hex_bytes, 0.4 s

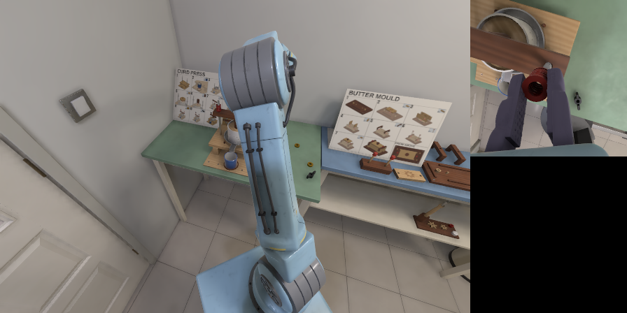R 117 375 675, -7 89 45, 99 0 16, 19. Base. Head -23 46. Camera 676, 0 72 70, 100 0 0

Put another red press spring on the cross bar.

7C17FF8697FB81D803FE5800800800800800
